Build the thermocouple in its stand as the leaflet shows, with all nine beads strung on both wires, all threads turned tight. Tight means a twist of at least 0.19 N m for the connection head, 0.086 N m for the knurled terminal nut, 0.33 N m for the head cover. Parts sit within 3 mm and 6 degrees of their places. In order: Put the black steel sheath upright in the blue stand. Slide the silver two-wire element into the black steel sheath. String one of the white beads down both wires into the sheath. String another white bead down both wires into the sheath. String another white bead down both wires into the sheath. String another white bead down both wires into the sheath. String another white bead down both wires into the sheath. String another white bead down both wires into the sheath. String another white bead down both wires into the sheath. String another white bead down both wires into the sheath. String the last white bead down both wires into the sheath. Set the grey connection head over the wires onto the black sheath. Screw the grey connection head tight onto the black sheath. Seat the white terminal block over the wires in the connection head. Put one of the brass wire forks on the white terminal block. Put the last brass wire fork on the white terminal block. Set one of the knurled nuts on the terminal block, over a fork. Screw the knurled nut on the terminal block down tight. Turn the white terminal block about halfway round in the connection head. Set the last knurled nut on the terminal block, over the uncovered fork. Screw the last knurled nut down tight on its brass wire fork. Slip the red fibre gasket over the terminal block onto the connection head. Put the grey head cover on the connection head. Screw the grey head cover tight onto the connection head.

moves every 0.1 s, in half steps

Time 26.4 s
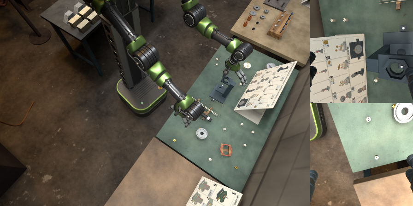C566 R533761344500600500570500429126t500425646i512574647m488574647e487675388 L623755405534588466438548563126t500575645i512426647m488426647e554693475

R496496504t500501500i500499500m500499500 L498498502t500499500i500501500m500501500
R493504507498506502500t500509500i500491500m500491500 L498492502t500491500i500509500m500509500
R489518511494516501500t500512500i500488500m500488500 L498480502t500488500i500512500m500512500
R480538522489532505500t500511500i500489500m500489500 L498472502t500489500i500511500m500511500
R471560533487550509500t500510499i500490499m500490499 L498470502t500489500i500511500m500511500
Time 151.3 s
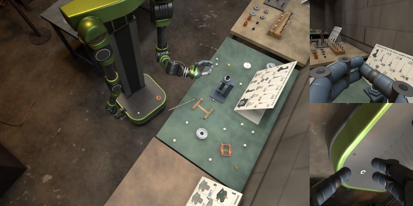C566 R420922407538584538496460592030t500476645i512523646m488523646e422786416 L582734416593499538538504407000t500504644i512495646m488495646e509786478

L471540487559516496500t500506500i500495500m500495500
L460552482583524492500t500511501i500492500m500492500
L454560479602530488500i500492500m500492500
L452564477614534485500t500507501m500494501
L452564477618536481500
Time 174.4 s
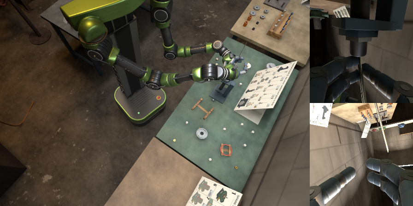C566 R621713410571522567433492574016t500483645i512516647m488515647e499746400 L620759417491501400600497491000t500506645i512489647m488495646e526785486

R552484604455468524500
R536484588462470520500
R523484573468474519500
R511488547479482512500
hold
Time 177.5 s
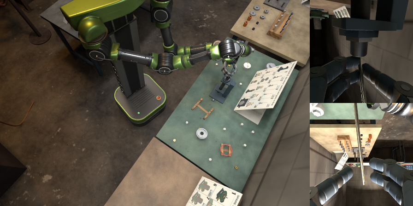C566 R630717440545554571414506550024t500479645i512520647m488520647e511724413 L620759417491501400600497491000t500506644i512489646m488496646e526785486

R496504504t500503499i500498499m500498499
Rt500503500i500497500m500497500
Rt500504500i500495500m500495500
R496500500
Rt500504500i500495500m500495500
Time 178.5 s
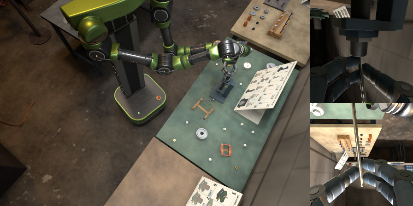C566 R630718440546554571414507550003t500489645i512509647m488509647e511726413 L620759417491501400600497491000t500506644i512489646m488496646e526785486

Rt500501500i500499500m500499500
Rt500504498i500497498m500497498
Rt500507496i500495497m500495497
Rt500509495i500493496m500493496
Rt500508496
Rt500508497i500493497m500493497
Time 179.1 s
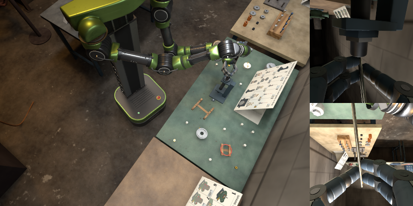C566 R630718440546554571414507550000t500491644i512507646m488507646e511726413 L620759417491501400600497491000t500506645i512489646m488496646e526785486

hold
Lt500498500i500507498m500501500
L500498498t500499500i500501500m500500501
L500496498t500502500i500498500m500498500
Lt500503500i500497500m500497500
Lt500504500i500497500m500496499
Lt500509500i500493500m500489500
L496496498t500517500i500483499m500482500
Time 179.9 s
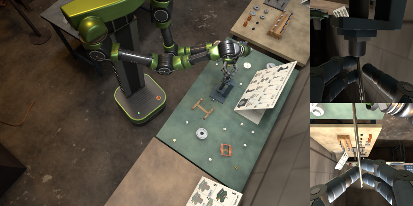C566 R630718440546554571414507550000t500491645i512507646m488507646e511726413 L621759417492501400600497492006t500511645i512484647m488491646e526785486

Lt500518500i500479499m500481500
L497496508i500488500
L498494522i500499500m500493500
L500492538
L501490554
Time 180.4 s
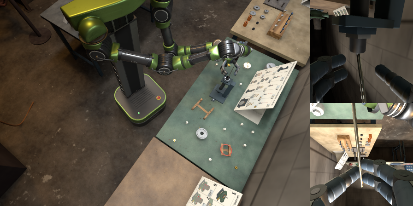C566 R630718440546554571414507550000t500491645i512507646m488507646e511726413 L621758420492502400600497492040t500529645i512470646m488473646e526785486

L502486566
L503486573
R496494500 L503486575
R496486500 L503486573
R494478495502502498500 L502486564
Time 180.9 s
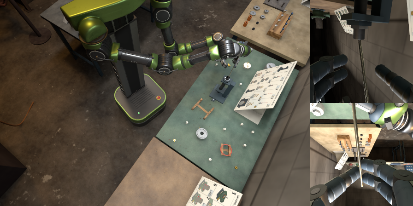C566 R630718440546554571414507550000t500491645i512507646m488507646e511726413 L622756433492501400600497492040t500529645i512472646m488472646e527784489

R491472487509504495500 L501488554
R488472477513504491500 L498490538
R485474468517506490500
R481476464521506488500 L497496508
R480478462521508488500
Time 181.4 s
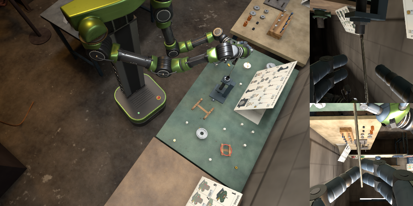C566 R628712436551545573416507554000t500491645i512507646m488507646e509730410 L622755442492501400600497492040t500529645i512472646m488472646e528784491

R480482460521508488500
R480482462521506488500
R478484460521506488500
R478486460521506488500
R476488459521508486500
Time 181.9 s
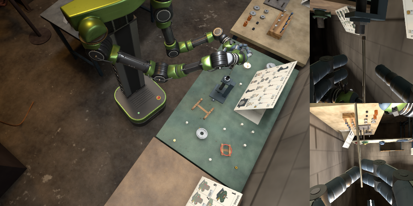C566 R625708428558529576420505559000t500491645i512507646m488507646e505738406 L622755442492501400600497492040t500529645i512472646m488472646e528784491

R476490459523508486500
R476492461523508488500
R476492461521506488500
R476494461521506488500
R475496463519506488500
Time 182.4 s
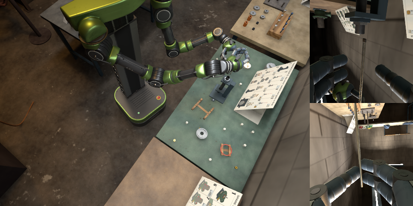C566 R621707419564511576423502564000t500491645i512507646m488507646e499746402 L622755442492501400600497492040t500529645i512472646m488472646e528784491

R477498468517506490500
R480498474515504491500
R485498485
R491498491506502497500
hold
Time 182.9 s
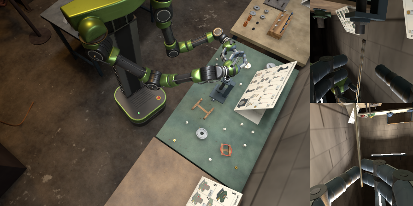C566 R618706414566501575425500566000t500491645i512507646m488507646e495751400 L622755442492501400600497492040t500529645i512472646m488472646e528784491

hold
hold
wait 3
R496498502 L498498498
hold
hold
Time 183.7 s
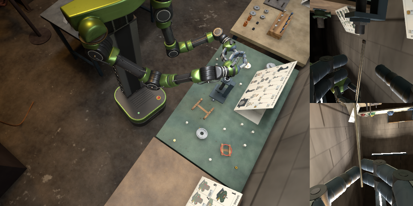C566 R617706414567500574426500567000t500491645i512507646m488507646e495751401 L622755442492501400600497492040t500529645i512472646m488472646e529784491

hold
R496500502498500502500
R496502502
R496502502496500504500 L496498502
R496502502496500504500
R498500502495500506500
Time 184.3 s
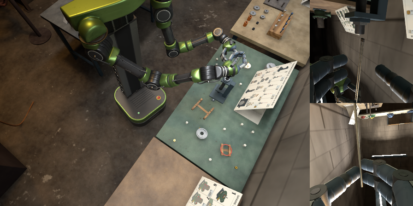C566 R617707414567502574425500567000t500491645i512507646m488507646e495751401 L622755442492501400600497492040t500529645i512472646m488472646e528784491

R498502502495500506500
R498502502495500506500
R496502500
R496500500498500504500
hold
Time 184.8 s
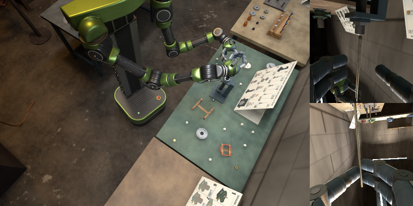C566 R618708414567507574426499567000t500491645i512507646m488507646e496750401 L622755442492501400600497492040t500529645i512472646m488472646e528784491

hold
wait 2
R496500498
R494500495
R495502493
R495502493
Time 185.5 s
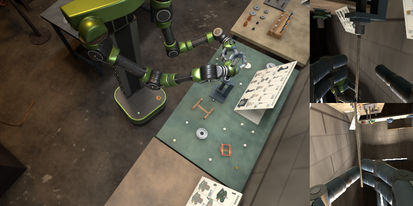C566 R617708414566508574426499567000t500491645i512507646m488507646e496750400 L622755442492501400600497492040t500529645i512472646m488472646e528784491

hold
hold
hold
R498500498
R498502498
R496504498
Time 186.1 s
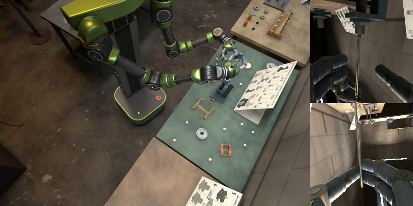C566 R617709413566508574426499567000t500491645i512507646m488507646e495750400 L622755442492501400600497492040t500529645i512472646m488472646e528784491

R496508500
R496512500
R498514500
R498516500
R498512500
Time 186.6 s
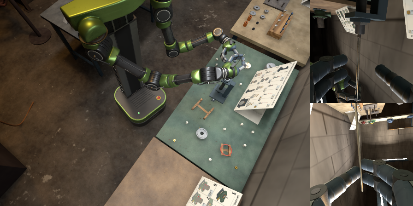C566 R617711413567508574426499567000t500492645i512507646m488506646e495751400 L622755442492501400600497492040t500529645i512472646m488472646e528784491

hold
Rt500508496m500495498
hold
hold
R498496502
R498492500
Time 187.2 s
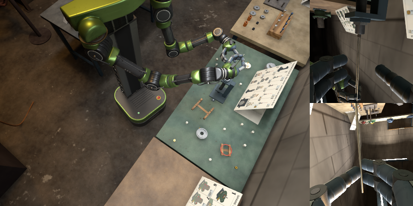C566 R617711413567508574426499567000t500492644i512507646m488506646e495751400 L622755442492501400600497492040t500529645i512472646m488472646e528784491

R498492498
R497492494
R497494494
hold
hold
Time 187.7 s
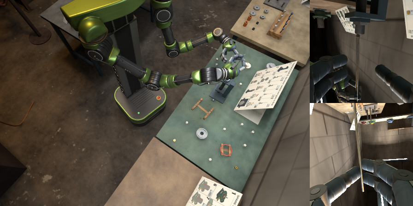C566 R618711412566508574426499567000t500492644i512507646m488507646e495750399 L622755442492501400600497492040t500529645i512472646m488472646e528784491

hold
hold
R498496502
R500496504
R499498506
